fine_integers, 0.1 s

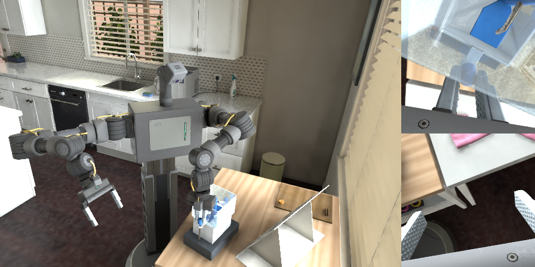R 479 -354 283, 47 33 -82, 58 -82 0, 110. L 523 10 185, -1 1 -100, 71 71 0, 19. Base. Camera 1372 -379 1016, -83 36 -42, 38 92 4
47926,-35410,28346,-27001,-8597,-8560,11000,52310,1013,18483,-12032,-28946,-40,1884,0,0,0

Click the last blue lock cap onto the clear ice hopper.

47929,-35411,28343,-27003,-8599,-8559,11000,52331,990,17874,-12035,-28950,-39,0,0,3,0
